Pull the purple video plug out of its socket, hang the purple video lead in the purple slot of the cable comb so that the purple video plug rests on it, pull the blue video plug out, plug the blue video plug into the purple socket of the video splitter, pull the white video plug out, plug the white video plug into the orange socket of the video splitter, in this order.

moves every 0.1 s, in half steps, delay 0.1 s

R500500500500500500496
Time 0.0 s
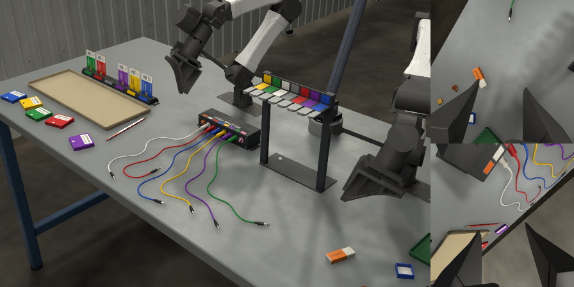C530 R478663599451574454514454412075 L572666477454587481532536588075

R502498502502494500500 L497490505500506498500
R501496506508486500488 L491476514503516497492
R499494512515476499500 L483452513500528492500
R496490518523468499484 L472422504495536487493
R487484522527460500500 L455398498487546485500
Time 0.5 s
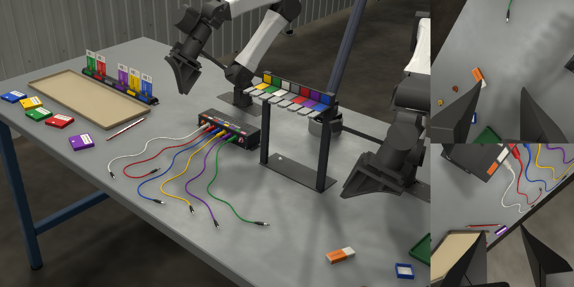C530 R478664600453576455517457411048 L571663478454587484536535586061

R485478523531454501497 L443384500480550481494
R482480527533450501500 L434386510476552478500
R482482527533450499500 L426392521474552478493
R479484530533454499500 L419402532472550478500
R476486534535460499500 L413412540470548477493
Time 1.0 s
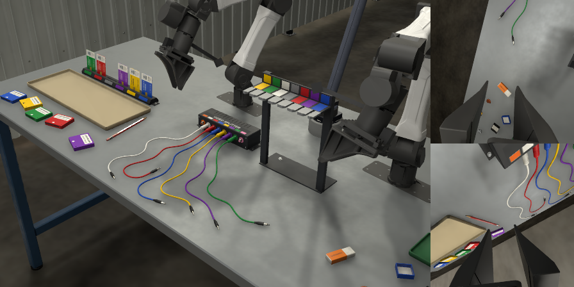C530 R474660603462583459536472411040 L556640476453587483560545566047

R475486529529470500500 L411422550468546479500
R478488524522480503500 L407430560465544480494
R484490519 L407440570465542482500
L405448578463542482493
L406458586463540484500
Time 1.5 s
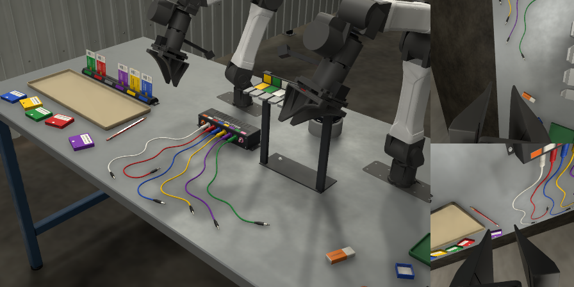C530 R470659605467587464548483414040 L536623487452585479577553537028

L406470594462540486494
L410482601462538488500
L417494609462536488496
L422506614462536488500
L427516619461536490500
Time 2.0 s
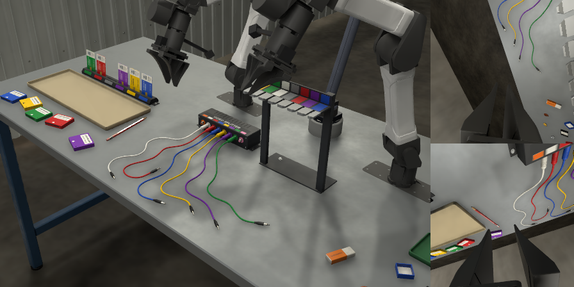C530 R470659606468588465549484415040 L517616507447581475583556505017

L434530623460534487500
L440544624460534487500
L446554625460534487500
L455566623460534485500
L459576622460534485500
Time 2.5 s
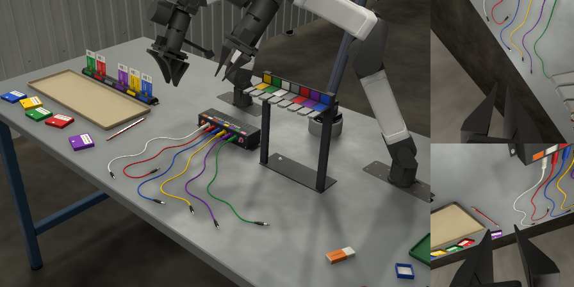C530 R470659606468588465549484415040 L504620532443578473582552476017

L457582622461532490500
L463598615462532488500
L473616605463530482500
L480630594463530480500
L489648586462530475500
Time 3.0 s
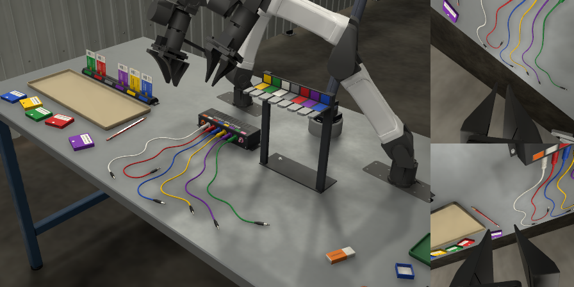C530 R470659606468588465549484414040 L498634555444577471578539451017

L503662579461530471500
L517670571462530469500
L528666559466528468500
L538660543468524470500
L540630525475518474500
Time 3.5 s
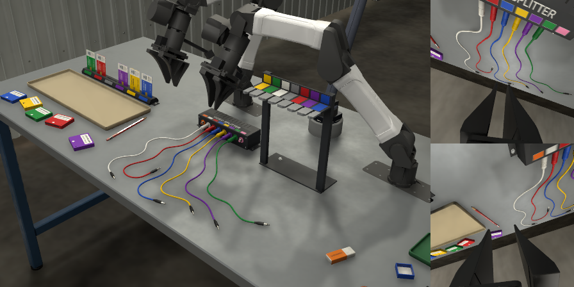C530 R470659606468588465549484414040 L502660569453581465573514434017

L535588510481512484500
L522552503486508491500
L508524500
hold
hold
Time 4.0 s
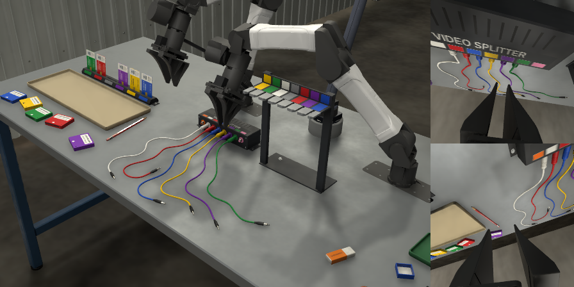C530 R470659606468588465549484414040 L508673571460583461571501429017

L498504502498504502500
L492504507506506501500
L486508509514506503500
L487520512518506502500
L489528512518506500500
L490528508
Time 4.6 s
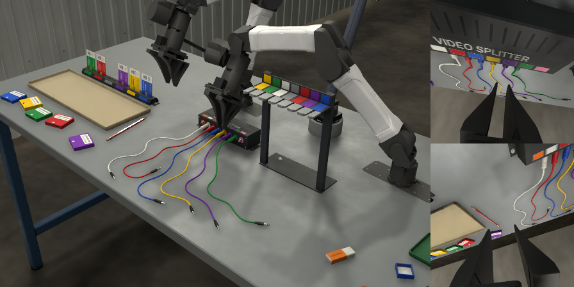C530 R470659606468588465549484414040 L507675571459583463570502428017

L491524502512502503500
L497538497504502499500
L503554495499502494500
L503548495
L501540494499502494500
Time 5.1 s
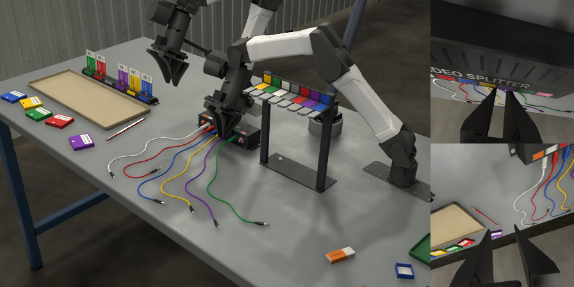C530 R470659606468588465549484414040 L507684571461586466569502428017

hold
L501530494
hold
L504530493499502494483
hold
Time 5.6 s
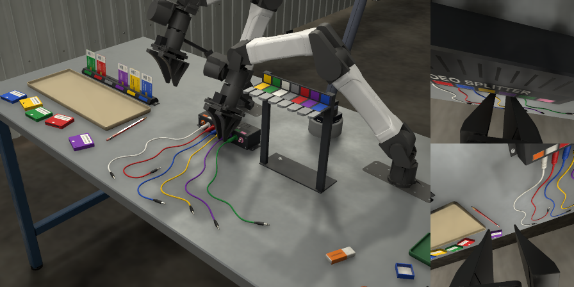C530 R470659606468588465549484414040 L507685572461586466569503428017

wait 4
L462506457490492510500
L423486422480484524500
L401472392474476535500
L383460368466470544500
L368446344460464553500
L367442338459462555500
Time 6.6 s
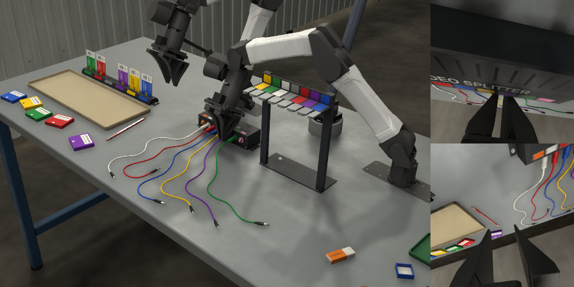C530 R470659606468588465549484414040 L507685570461585465569501428010

L421474413479480530500
L473504490501498506500
L477502493499498506500
L464494476493492513500
L460492467490490516500
L459492464490490516500
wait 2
L438486439485486521500
L417482412478480528500
L400470386472474537500
L383458360465468546500
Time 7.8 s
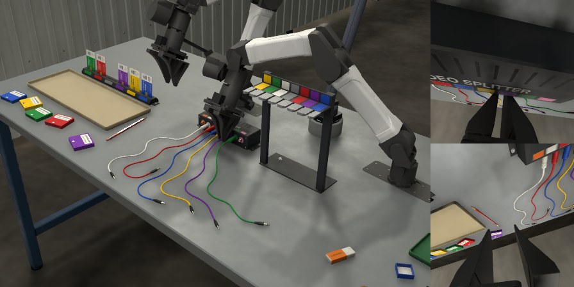C530 R470659606468588465549484414040 L507685570461585465569501427010

L368446334459460555500
L367442330457460556500
L420474407477478530500
L478506487499498504500
L517516536510510490500
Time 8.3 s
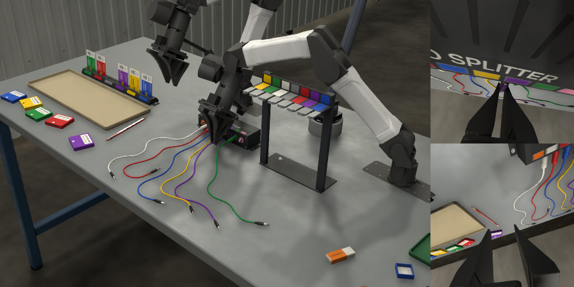C530 R470659606468588465549484414040 L498683560457578455575503433010

L535520567509518488500
L524514548504514491500
hold
hold
hold
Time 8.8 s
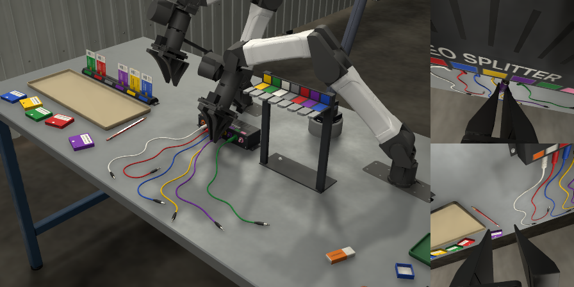C530 R470659606468588465549484414040 L501683566456581461571505430010

L505474497496502501500
L507440495492504507500
L514410493488506508500
L516380485486508509500
L512340474489510514500
L504312462492512517500
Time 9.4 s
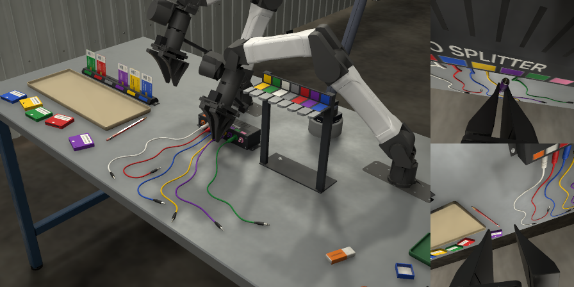C530 R470659606467588465549484414040 L503680565457580458571500429010

L504300456500514516500
L505304450505516513500
L509316439508516510500
L518332426509516506500
L530344417509516504500
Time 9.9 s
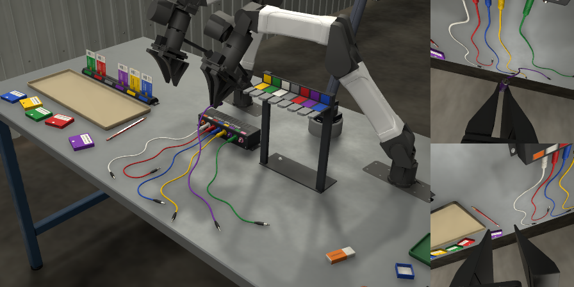C530 R470659606467588465549484414040 L501650559446576463566510425010

L543350413509516504500
L560356411509516504500
L573362408509514504500
L592386406508512500500
L609412403506508493500
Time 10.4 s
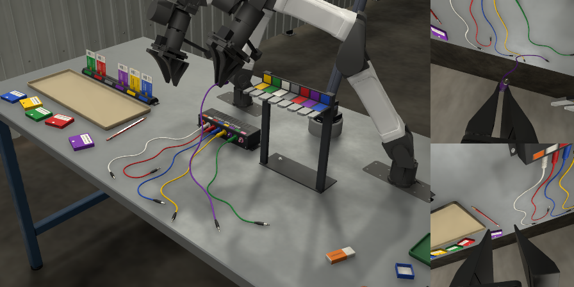C530 R470659606467588465549484414040 L505629543442575469562516423010

L623436406504506491500
L635462409503504486500
L631480414503504486500
L623486416504504491500
L618494419504504493500
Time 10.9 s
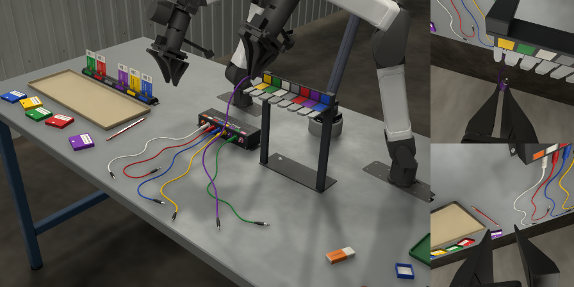C530 R470659606467588465549484414040 L525618526445578470564515424010

L615502423504504493500
L603506430506504493500
L587508439506502493500
L569510454504502493500
L558512470505502489500
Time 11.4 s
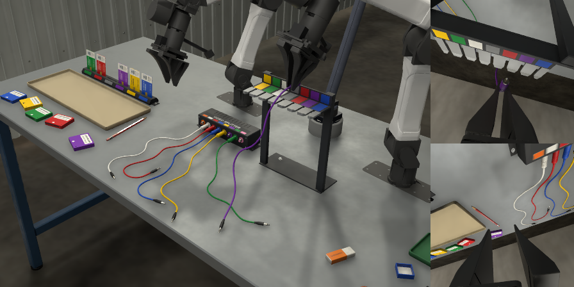C530 R470659606467588465549484414040 L545619511451582469567513427010

L542512487
L529510496502504490500
hold
hold
hold
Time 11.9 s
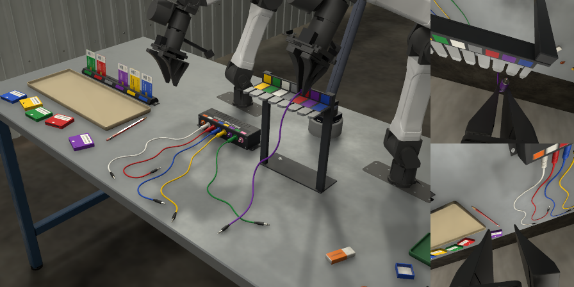C530 R470659606467588465549484414040 L549620508454584470568512428010

hold
hold
L514502501
hold
hold
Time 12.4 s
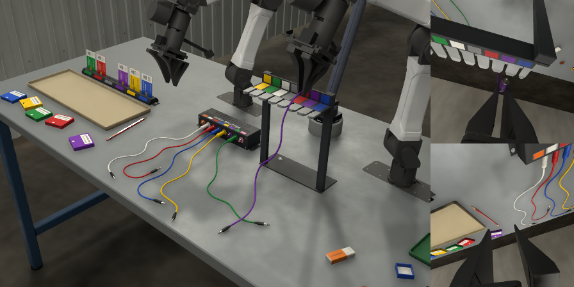C530 R470659606467588465549484414040 L549620508454584470568511428010

L514502501
hold
hold
hold
L517510506497498493500
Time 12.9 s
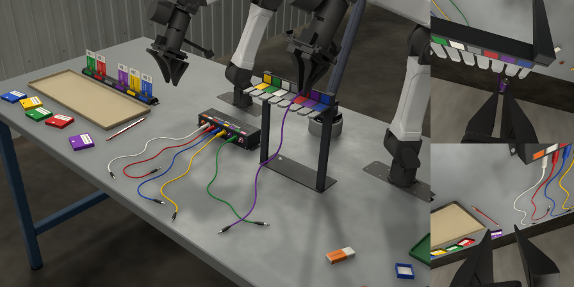C530 R470659606467588465549484414040 L549620508454584470568511428010

L520518511493496492500
L513524515492496492500
L507528516491496496500
L501526513492496498500
L499524506494496501500
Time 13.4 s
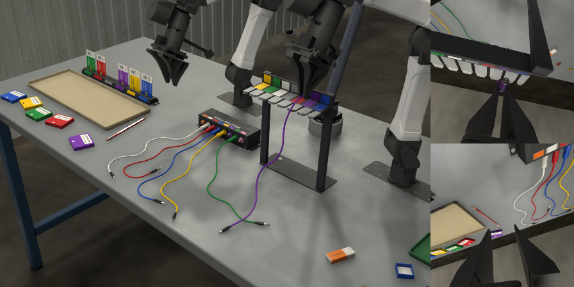C530 R470659606467588465549484414040 L551624511458585469568506427010

L498520502493496503500
L498516500495496503500
L500510500
hold
hold
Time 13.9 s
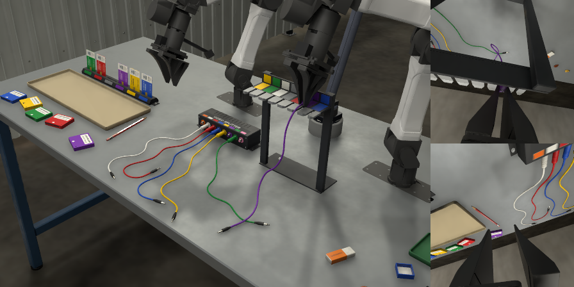C530 R470659606467588465549484414040 L551629511461586467568503427010

hold
hold
hold
hold
hold
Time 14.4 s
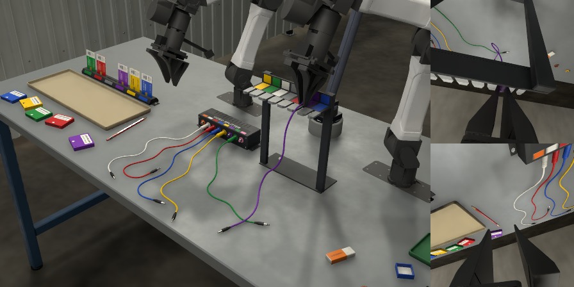C530 R470659606467588465549484414040 L551628511460586467568503427010

L500498500497498503510
L500498500497498503506
hold
hold
L502494502499498504504
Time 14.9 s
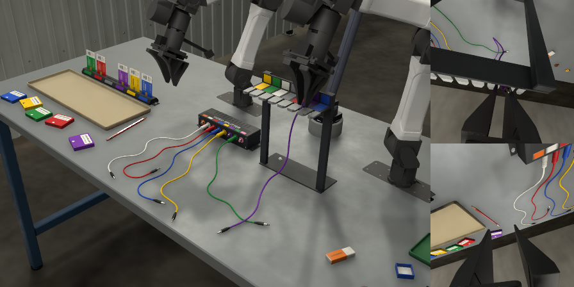C530 R470659606467588465549484414040 L551628511460585466568503427016

L507476504500496510500
L513456505499496516509
L517434508499494524500
L518412510499494533508
L518400510500494539500
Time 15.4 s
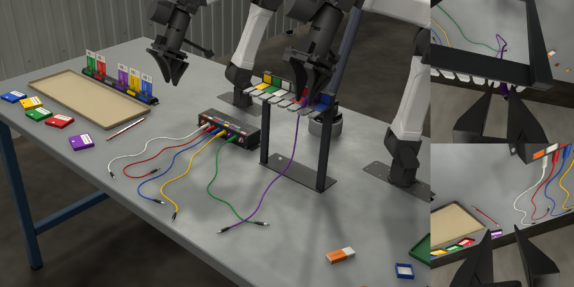C530 R470659606467588465549484414040 L551626512457584466569506428036

L521402509500494539504
L519420506499496533500
L515440505499496522500
L511462505499498514500
hold
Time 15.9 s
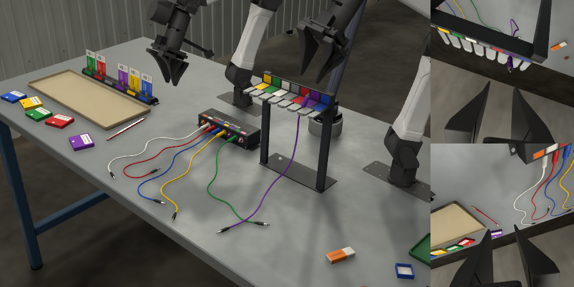C530 R470659606467588465549484414040 L553612513442574466567519428040

hold
hold
hold
hold
R505504495503502503497 L524484495498508502500
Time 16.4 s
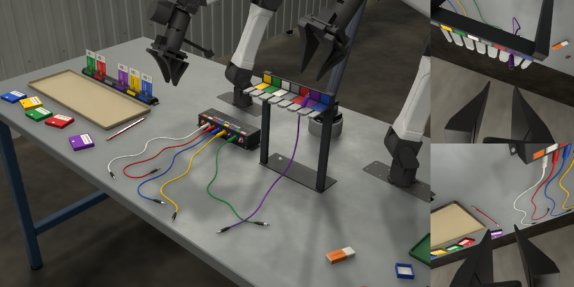C530 R470659606467588465549484414040 L553611513442574466567520428040

R516510481505504503489 L539480488492518498500
R538522459509500504500 L563488475487530493500
R558534439512498503490 L584498463484540490500
R577550427516494500500 L593500449477546493500
R585560420521492498500 L595506441471548494500
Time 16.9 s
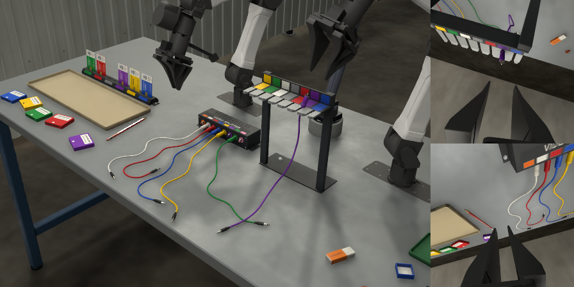C530 R476661600469589467554488417019 L560609509440572466562516423040

R590564417523490499500 L584506443470544498500
R590564415523490499500 L571506448473538500500
R584556414518490500500 L553506456480526500500
R574542416514490503497 L536506467485516501500
R555530434507492504497 L516504481492512500500
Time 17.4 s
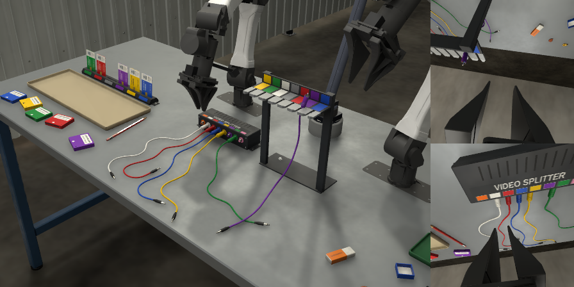C530 R494671584476594474567496426019 L577610497438570464553504415040

R535518450505494503497
R514504464
R500496471
R493492476495504505500
R492492480
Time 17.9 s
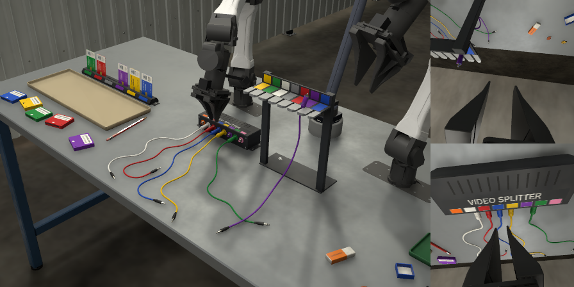C530 R501675579478595478571500429016 L578611496437569465550502414040

hold
hold
hold
hold
hold
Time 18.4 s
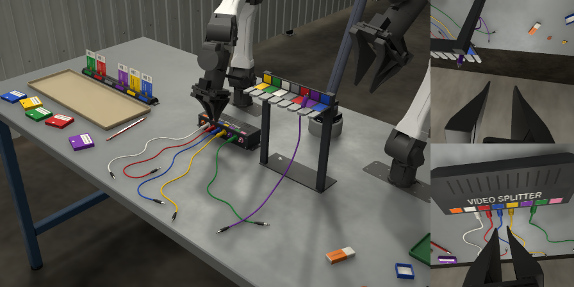C530 R501675579478595478570500429016 L578611496437569465550502413040

hold
hold
hold
hold
hold
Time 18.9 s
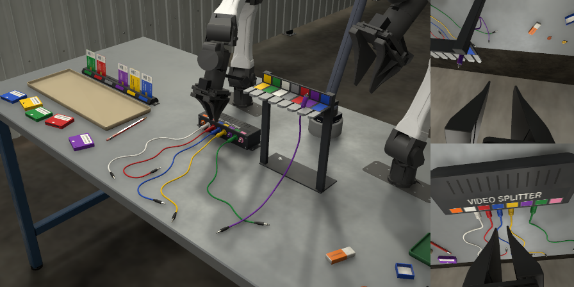C530 R501675579478595478570500429016 L578611496437569465550502413040

hold
hold
R499506487497508497500
R501520494498514491500
R501534496499520487500
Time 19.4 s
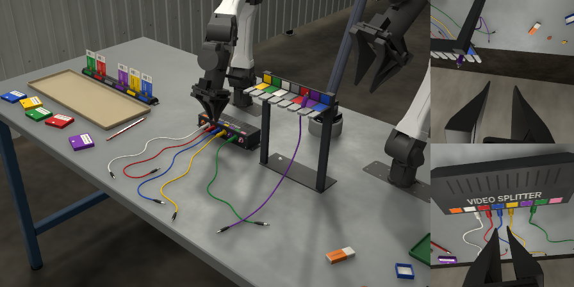C530 R501675579478595478570500429016 L578611496437569465550502413040

R500546498499524485500
R500554500499522487500
R500556502500518490500
R500550498
R499546496
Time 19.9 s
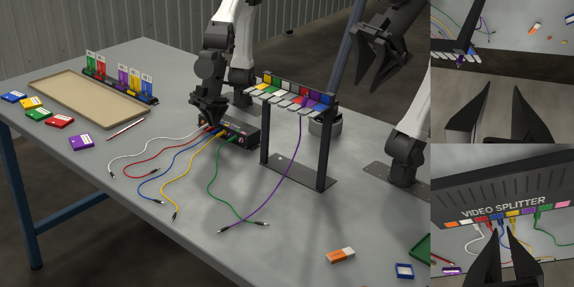C530 R501681579481596481563497423016 L578611496437569465550502413040

R500542498499506496500
R502538502501504496500
R503530505
R502522502501504496500
hold
